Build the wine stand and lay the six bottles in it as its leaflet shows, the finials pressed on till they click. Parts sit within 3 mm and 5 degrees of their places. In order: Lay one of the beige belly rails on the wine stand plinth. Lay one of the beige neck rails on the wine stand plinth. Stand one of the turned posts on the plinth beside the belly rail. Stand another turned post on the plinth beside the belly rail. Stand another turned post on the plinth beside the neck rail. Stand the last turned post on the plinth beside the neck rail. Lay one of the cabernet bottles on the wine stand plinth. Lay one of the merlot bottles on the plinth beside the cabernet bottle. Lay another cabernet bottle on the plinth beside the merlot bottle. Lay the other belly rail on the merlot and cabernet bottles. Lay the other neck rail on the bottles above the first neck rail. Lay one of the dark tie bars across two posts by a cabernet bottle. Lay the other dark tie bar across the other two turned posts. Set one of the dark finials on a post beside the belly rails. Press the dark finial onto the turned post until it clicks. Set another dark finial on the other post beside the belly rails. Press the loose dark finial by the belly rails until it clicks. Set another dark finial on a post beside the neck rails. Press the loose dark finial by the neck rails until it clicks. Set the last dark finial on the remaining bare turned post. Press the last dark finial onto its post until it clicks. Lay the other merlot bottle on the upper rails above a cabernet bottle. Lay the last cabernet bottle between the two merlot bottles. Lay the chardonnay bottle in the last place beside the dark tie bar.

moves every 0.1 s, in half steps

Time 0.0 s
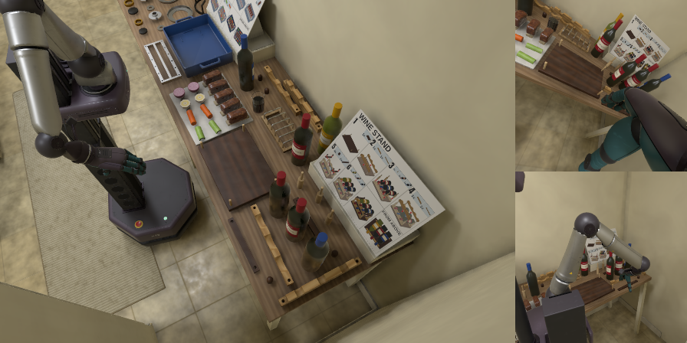C561 R387731386501600499597499523096t515488623i521606624m504606625r487607622l472604602e341625438

R496502499
R499498494
R499490494
R499480494
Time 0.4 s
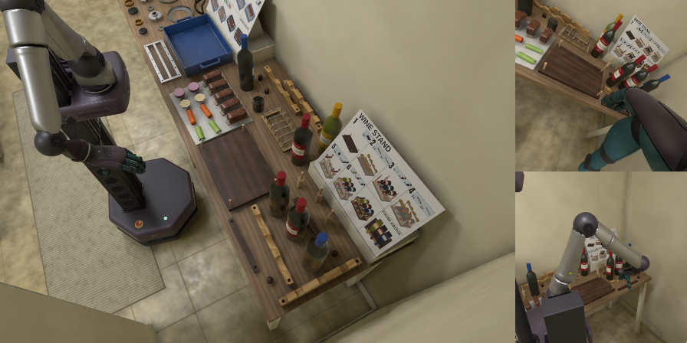C561 R387729386501600499597499523096t515488623i521606624m504606625r487607622l472604602e341624439

R497474494
R497480494
R497488494
hold
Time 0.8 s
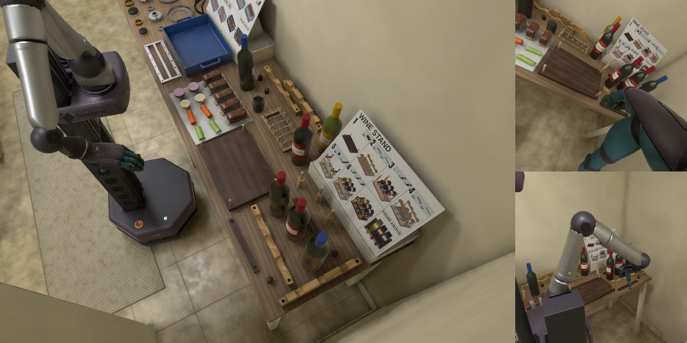C561 R387726386501600499597499523096t515488623i521606624m504606625r487607622l472604602e341623442

hold
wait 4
R495506493
R495508491
hold
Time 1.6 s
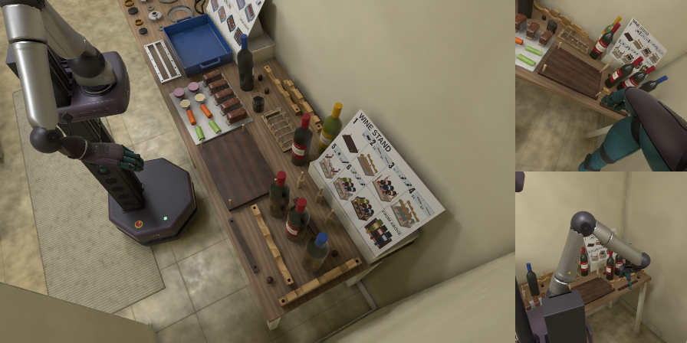C561 R387726386501600499597499523096t515488623i521606624m504606625r487607622l472604602e341623442

hold
R497504492
hold
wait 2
Ri501500500r500494501l500499500
